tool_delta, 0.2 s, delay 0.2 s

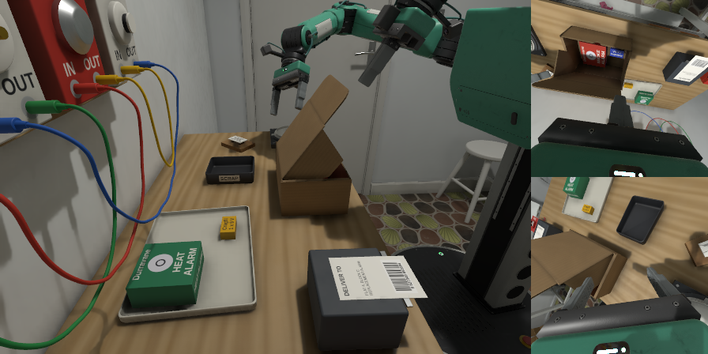R 51 240 843, -18 81 -55, -61 35 71, 100. L 186 112 574, -51 86 -1, 3 0 -100, 0. Base. Camera 1245, -2 48 88, 100 3 0

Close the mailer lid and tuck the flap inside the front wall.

R550498525559475479500 L473411494500536501500 B500500500
